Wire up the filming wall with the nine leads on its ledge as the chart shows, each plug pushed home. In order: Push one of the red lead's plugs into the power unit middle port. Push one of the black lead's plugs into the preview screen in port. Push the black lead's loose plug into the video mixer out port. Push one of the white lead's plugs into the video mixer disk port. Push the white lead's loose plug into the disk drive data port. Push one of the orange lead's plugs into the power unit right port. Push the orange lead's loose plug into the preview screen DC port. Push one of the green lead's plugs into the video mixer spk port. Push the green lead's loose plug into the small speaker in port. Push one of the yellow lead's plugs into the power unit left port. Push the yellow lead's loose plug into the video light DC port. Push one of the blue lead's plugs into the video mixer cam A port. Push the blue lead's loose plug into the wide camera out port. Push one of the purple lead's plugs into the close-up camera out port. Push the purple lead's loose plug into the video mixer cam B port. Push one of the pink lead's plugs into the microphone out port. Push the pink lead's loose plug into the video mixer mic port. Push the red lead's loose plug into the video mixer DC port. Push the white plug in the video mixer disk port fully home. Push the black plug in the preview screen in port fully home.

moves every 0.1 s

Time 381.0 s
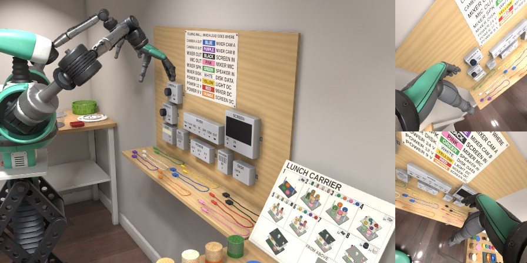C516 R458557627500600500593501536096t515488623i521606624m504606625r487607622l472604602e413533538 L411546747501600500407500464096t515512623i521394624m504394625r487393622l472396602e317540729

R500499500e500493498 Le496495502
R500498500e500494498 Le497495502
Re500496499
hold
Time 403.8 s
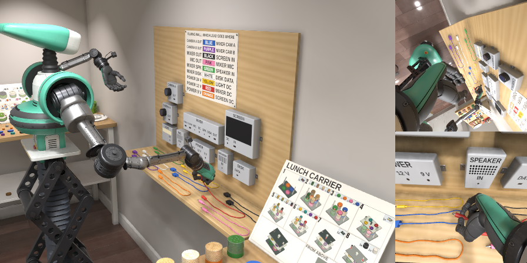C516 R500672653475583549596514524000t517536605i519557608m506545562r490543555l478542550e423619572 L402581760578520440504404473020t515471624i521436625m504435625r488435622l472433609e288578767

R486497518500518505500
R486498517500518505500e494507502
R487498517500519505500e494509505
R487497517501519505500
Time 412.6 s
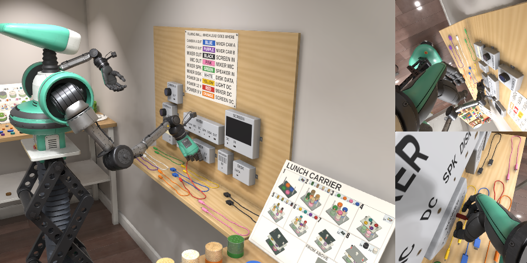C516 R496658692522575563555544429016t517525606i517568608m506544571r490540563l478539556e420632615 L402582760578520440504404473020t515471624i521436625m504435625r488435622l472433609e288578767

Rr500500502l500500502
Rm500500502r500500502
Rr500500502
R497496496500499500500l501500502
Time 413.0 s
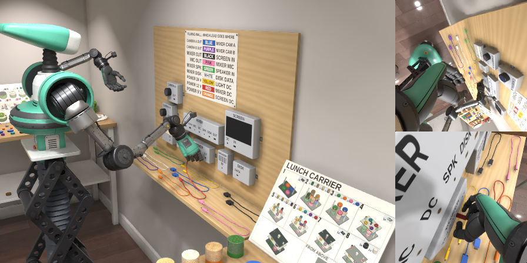C516 R496658692522575563555544429016t517525606i517568608m506544574r490541565l478539558e420632615 L402582760578520440504404473020t515471624i521436625m504435625r488435622l472433609e288578767

R494491490r500500501
R490488485499495499500
R487488484497490498500
R485490484496486497500
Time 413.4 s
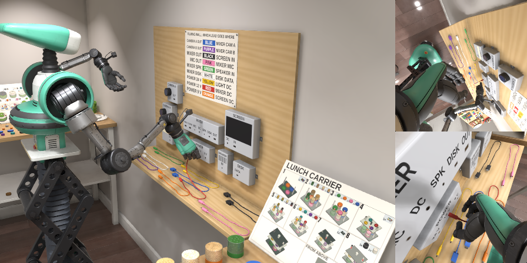C516 R492654687518576563561542432016t517525606i517568608m506544574r490541566l479539559e419634609 L402582760578520440504404473020t515471624i521436625m504435625r488435622l472433609e288578767

R484491485496484497500
R485492485496483497500
R485492486497483497500
R485493487497484496500e498496470
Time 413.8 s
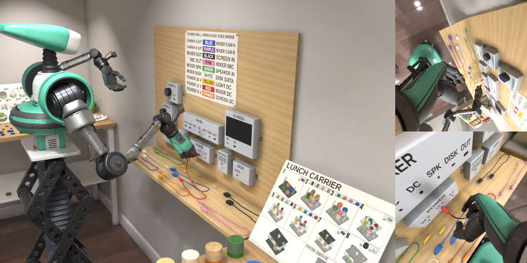C516 R485651680507578562577535447016t517525606i517568608m506544574r490541566l479539559e418634597 L402582760578520440504404473020t515471624i521436625m504435625r488435622l472433609e288578767

R485495489497484496500
R485497492497485497500
R485499495498486497500
R485502498498487497500
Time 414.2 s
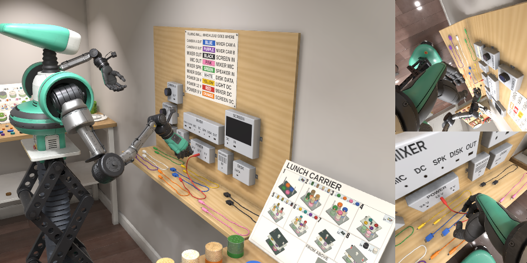C516 R478649676498580559589529464016t517525606i517568608m506544574r490541566l479539559e417632587 L402581760578520440504404473020t515471624i521436625m504435625r488435622l472433609e288578767

R486504500498488497500
R487505502499489497500
R487507502499489497500
R490505502499491497500
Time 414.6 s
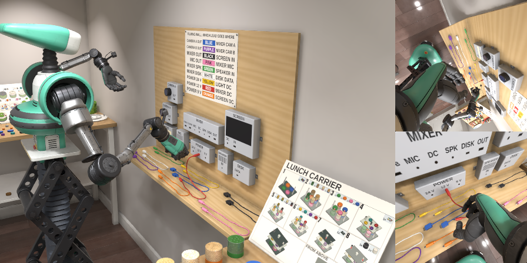C516 R472652677492582557595523481016t517525606i517568608m506544574r490541566l479539559e415631581 L402581760578520440504404473020t515471624i521436625m504435625r488435622l472433609e288578767

R494502501
hold
hold
R501500500
B500497500
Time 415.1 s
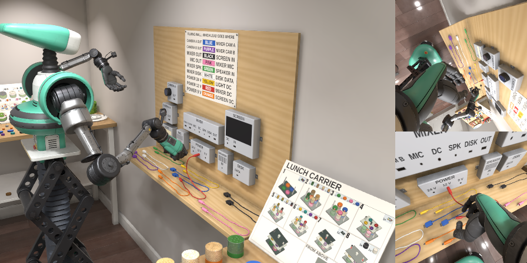C516 R471652677491582556596522482016t517525606i517568608m506544574r490541566l479539559e414631580 L402582760578520440504404473020t515471624i521436625m504435625r488435622l472433609e288578767

B500487500
B501473500
B501462500
B501455501
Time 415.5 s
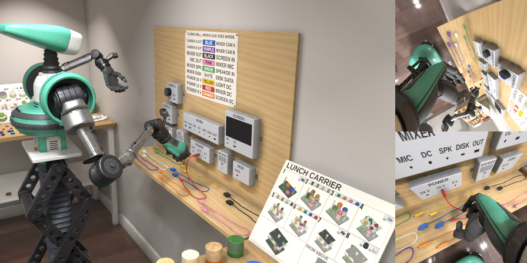C516 R474652672492583556596522482016t517525606i517568608m506544574r490541566l479539559e419631572 L405582755578519440504404474020t515471624i521436625m504435625r488435622l472433609e293578758

B501452501
B501455500
B501463500
B501475500
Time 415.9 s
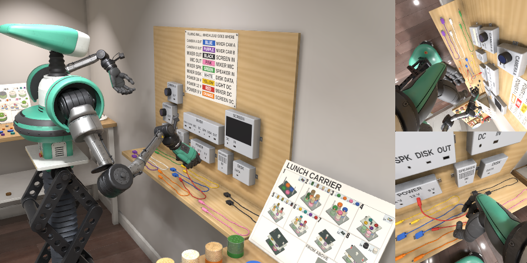C516 R487652652491582557596523483016t517525606i517568608m506544574r490541566l479539559e429631557 L418581735578521440505404473020t515471624i521436625m504435625r488435622l472433609e303578743

hold
hold
hold
hold
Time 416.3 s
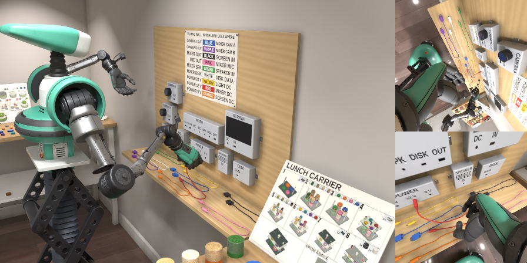C516 R487652651491582556596522482016t517525606i517568608m506544574r490541566l479539559e431631554 L418582734578520440504404473020t515471624i521436625m504435625r488435622l472433609e304578741

hold
hold
hold
hold
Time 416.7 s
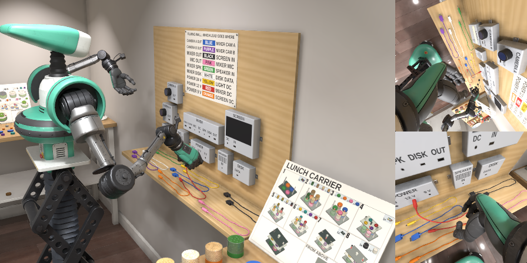C516 R488652650491582556596522482016t517525606i517568608m506544574r490541566l479539559e431631554 L419581733578520440505404473020t515471624i521436625m504435625r488435622l472433609e304578740

hold
hold
hold
R511504487500495499500
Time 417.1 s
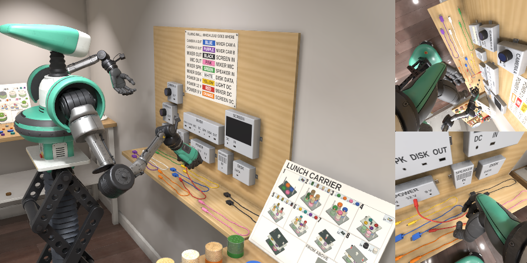C516 R488652651491582556596522482016t517525606i517568608m506544574r490541566l479539559e431631554 L418582734578520440504404473020t515471624i521436625m504435625r488435622l472433609e304578741

R522509475499490497500
R530512466499486496500
R534513462499484495500
R536514460500483494500
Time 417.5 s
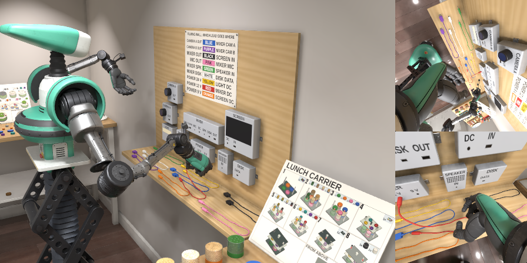C516 R497656641486583554598518497016t517525606i517568608m506544574r490541566l479539559e432624544 L419581734578520440504404473020t515471624i521436625m504435625r488435622l472433609e304578741

R537514460500483494500
R537514459500483495500
R537514460501483495500
R534517467501484494500
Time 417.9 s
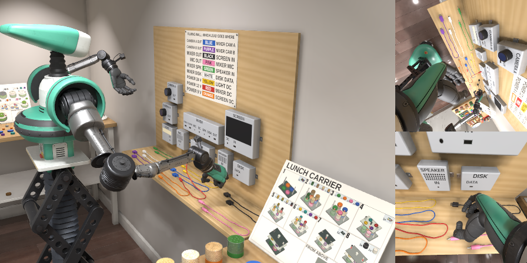C516 R514663622478584549596510526016t517525606i517568608m506544574r490541566l479539559e436615538 L419581734578520440504404473020t515471624i521436625m504435625r488435622l472433609e304578741

R531520476501485494500
R525525488501486495500
R521527499501488496500
R517527505500490497500
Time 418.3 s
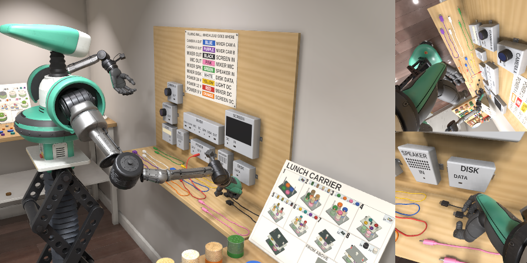C516 R525672616474585547590503543016t517525606i517568608m506544574r490541566l479539559e442619548 L419581734578520440505404473020t515471624i521436625m504435625r488435622l472433609e304578741

R513523507500491497500
R507514505
hold
hold
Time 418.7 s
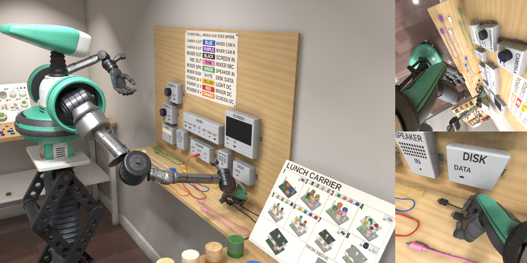C516 R529680619472585545585500552016t517525606i517568608m506544574r490541566l479539559e446620557 L419582734578520440505404473020t515471624i521436625m504435625r488435622l472433609e304578741

hold
hold
R503508503
R506515505
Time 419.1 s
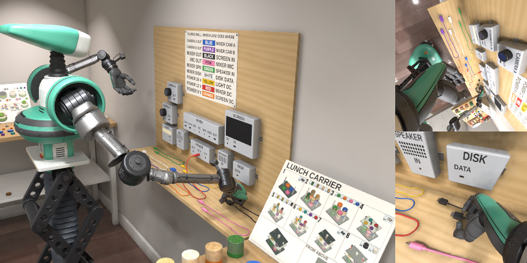C516 R530681619473585545585500552016t517525606i517568608m506544574r490541566l479539559e446620558 L419581734578520440504404473020t515471624i521436625m504435625r488435622l472433609e304578741

R505515505500499500500
R502512502
R500507500
hold
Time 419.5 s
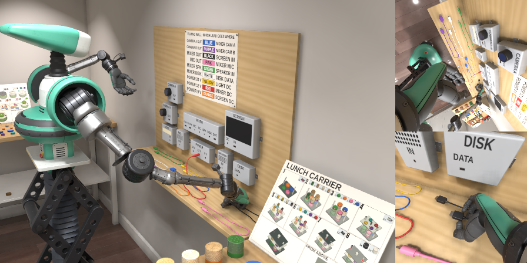C516 R531685620473585545585500553016t517525606i517568608m506544574r490540566l479539559e448621563 L419581734578520440504404473020t515471624i521436625m504435625r488435622l472433609e304578741

hold
hold
R499503500t500503500i500497500
R499504500t500505500i500495500
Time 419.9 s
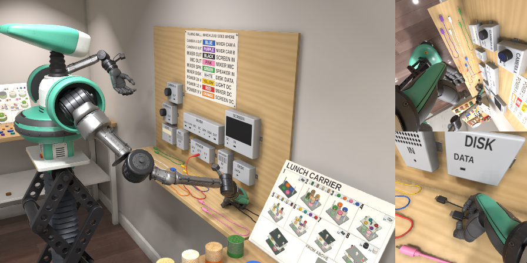C516 R531685620473585545585499553015t517526606i517568608m506544574r490540566l479539559e448621563 L418581734578520440504404473020t515471624i521436625m504435625r488435622l472433609e304578741

hold
Ri501495500
Rt500502500i501495500
Rt500498500i500499499
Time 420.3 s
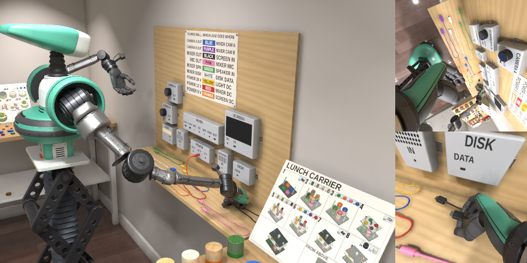C516 R531685620473585545585499553009t518530606i518564608m506544574r490540566l479539559e448621563 L418581734578520440504404473020t515471624i521436625m504435625r488435622l472433609e304578741

Rt501507497i502491495m500500499r500500499l500500499
R498503500t501517492i503482490m500500497r500500497l500500497
R496499498500500501500t503524488i505478486
R493493496t502523487i503477485m500500497r500500497l501501497
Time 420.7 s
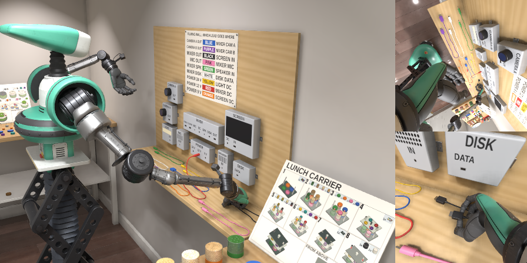C516 R531685620473586544585499553007t518531606i521562608m506544572r490540564l479539557e447621562 L418582734578520440504404473020t515471624i521436625m504435625r488435622l472433609e304578741

R490485494t502524486m500500497r500500497
R489478494m500500497r500500497l501501498
R488476494m500500497r500500497l500500498
R490478495
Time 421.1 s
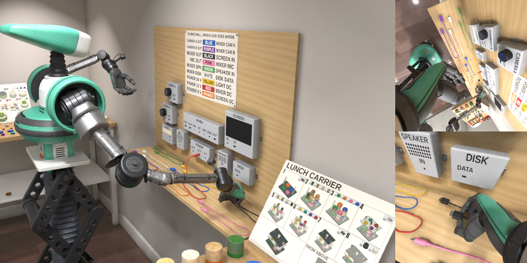C516 R526678617473586544585500552007t518531607i518562609m506544568r490540560l479541554e443620553 L419581734578520440504404473020t515471624i521436625m504435625r488435622l472433609e304578741

R494487497t503524485m500500497r500501497l500500498
hold
Rt502522487i504477485m500500497r500501498l500501498
Rt501518490i503481489m500500497r500501498l500501498
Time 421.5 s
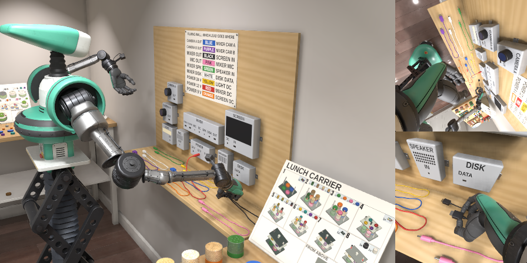C516 R525674617473585544585500552007t518531607i518562609m506544565r490541557l479541552e442620550 L419581734578520440505404473020t515471624i521436625m504435625r488435622l472433609e304578741

Rt501513493i503485492r500501498
Rt501511494i501487493m500501498l500501499
Rr499501499
Rm500501500
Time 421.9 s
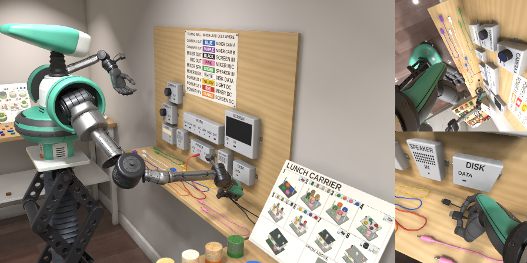C516 R525674617473585544585500552008t517531607i519562609m506545562r490542555l478542550e442620550 L419581734578520440504404473020t515471624i521436625m504435625r488435622l472433609e304578741

hold
hold
R497490501500506500500
R493480502500512500500
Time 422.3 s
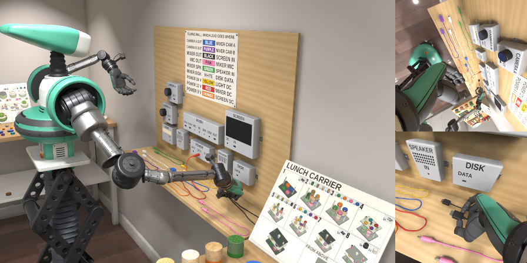C516 R525674617473585545586500552008t518531607i518562609m506545562r490543555l478542550e441619548 L419582734578520440505404473020t515471624i521436625m504435625r488435622l472433609e304578741

R490473502500515499500t501513493i503487492r500501500
R488470504501517499500t501515492i503484491e488483470
R487469505501518500500t501518490i503482489e489483473
R487469506501519500500t502520489i504480487
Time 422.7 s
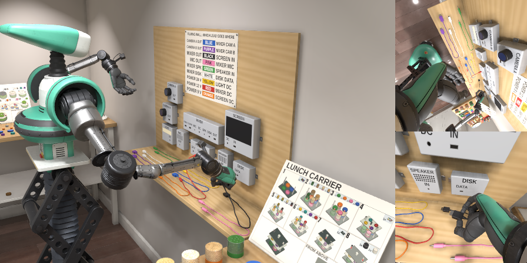C516 R520661618487586550596499527008t518531607i519562609m506545562r490543555l478542550e436613536 L419581734578520440504404473020t515471624i521436625m504435625r488435622l472433609e304578741

R487469506501519500500t502522487i504478485
R488469505501519500500t503524485i504477483
R488469504500519500500
R488469504500519500500
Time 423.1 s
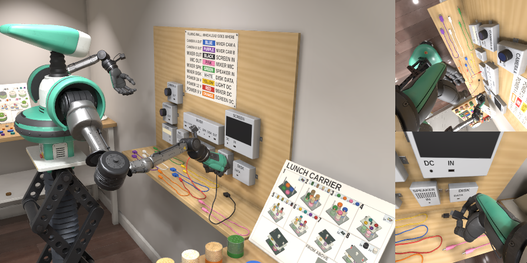C516 R516648620502585552600498500008t518531607i518562609m506545562r490543555l478542550e432613532 L419581734578520440504404473020t515471624i521436625m504435625r488435622l472433609e304578741

R489469504500519500500
R489469504500519501500
R489469505500520501500
R488470505500520500500
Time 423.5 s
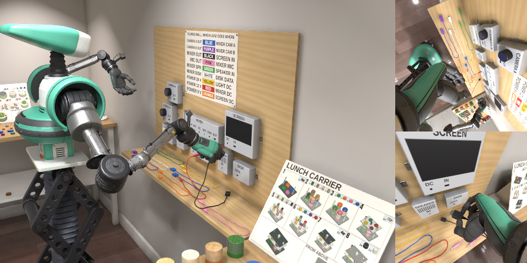C516 R512636621515585550597498475008t518531607i518562609m506545562r490543555l478542550e433617536 L419581734578520440504404473020t515471624i521436625m504435625r488435622l472433609e304578741

R488470504500519500500
R488470504500519501500
R490472505500519501500
R493476505499519501500
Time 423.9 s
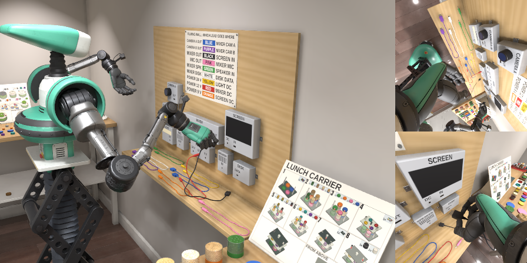C516 R507622623531585543584497446008t519531607i518562609m506545562r490543555l478542550e439620546 L419581734578520440505404473020t515471624i521436625m504435625r488435622l472433609e304578741

R500486503499519501500
R507497501499519501500e516500526
R515509500499518501500
R522517500499518500500t501520488i504480487
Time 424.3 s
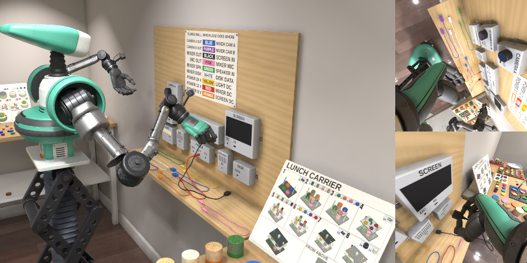C516 R509619623540585534569497427008t519531607i518562609m506545562r490543555l478542550e445621557 L419581734578520440505404473020t515471624i521436625m504435625r488435622l472433609e304578741

R528520505500514500500t500516491i503483490m500500499r500501499l500500499
R531518510500509500500t500513493i503486492
R529514513t500515492i501484490l501500500
R523510513t501517491i499482489m500500501r500500501l501500501
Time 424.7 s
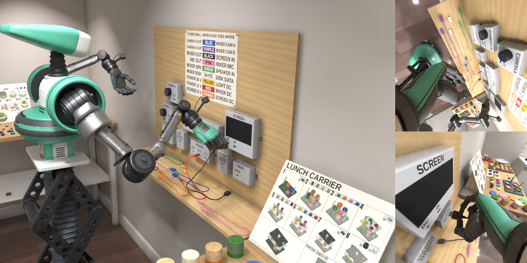C516 R522627626545585526555496416007t518531607i523562609m506545561r490544555l478542550e448622567 L419582734578520440505404473020t515471624i521436625m504435625r488435622l472433609e304578741

R513505508t502519489i499480487
Rt503522487i498479485
Rt503521488
Rt503517491i502482489m500500499r500500499
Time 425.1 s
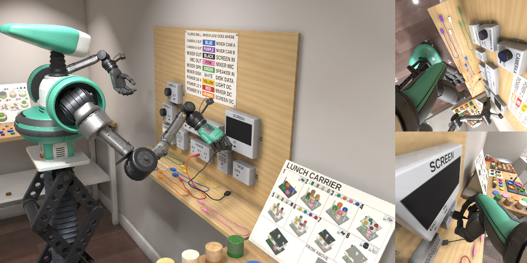C516 R525629628545585526555496416008t517531607i519562609m506545562r490544556l478542550e449622570 L419581734578520440504404473020t515471624i521436625m504435625r488435622l472433609e304578741

Rt503512494i502486492l500500499
Rt502511494i502487492
Rl500499500
Rm500500501l500500501
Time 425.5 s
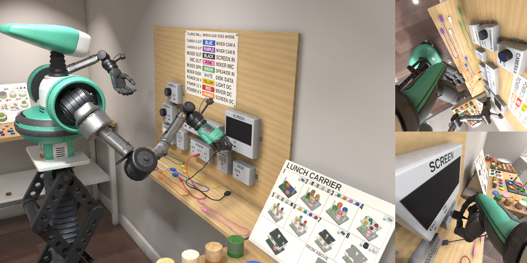C516 R525629628545585526555496417008t518531607i520562609m506545561r490544555l478542550e449622570 L419582734578520440505404473020t515471624i521436625m504435625r488435622l472433609e304578741

hold
hold
hold
hold
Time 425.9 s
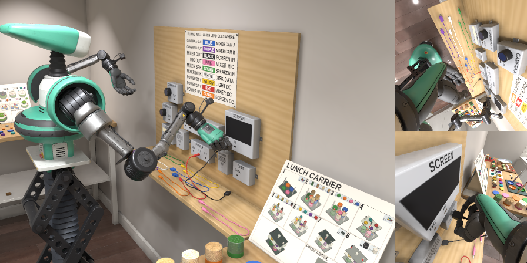C516 R525629628545585526555496417008t518531607i519562609m506545562r490544555l478542551e449622570 L419581734578520440504404473020t515471624i521436625m504435625r488435622l472433609e304578741

hold
hold
R503500501500501502500
R506500502499502503500
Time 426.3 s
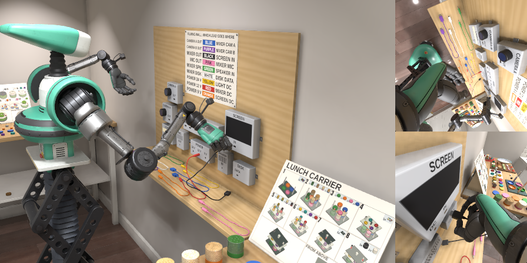C516 R526629629544586526555497416008t518531607i519562609m506545562r490544555l477542551e449621571 L419581734578520440504404473020t515471624i521436625m504435625r488435622l472433609e304578741

R507500504499501503500
R507500504499501503500
R506500503
R505499502
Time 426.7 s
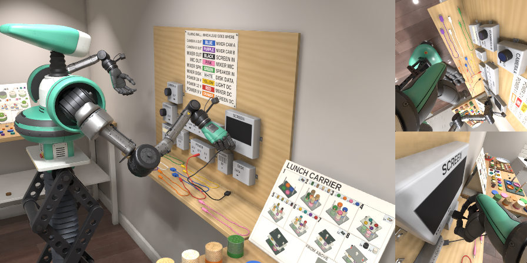C516 R529629630541588524553498415008t518531607i519562609m506545562r490544555l477542551e451620575 L419582734578520440505404473020t515471624i521436625m504435625r488435622l472433609e304578741

R503500501
R502500501t502514493i502485491r500499501
Rt502516492i502483490
Rt503518490i503481488
